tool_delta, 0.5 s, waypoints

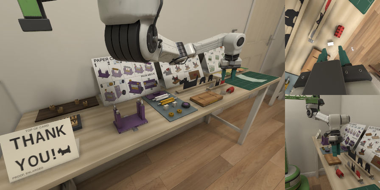R 523 295 760, 17 98 12, 94 -12 -31, 39. Base. Camera 414, -2 46 89, 100 4 0

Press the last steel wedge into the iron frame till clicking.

R487494566514481500500 B500500500
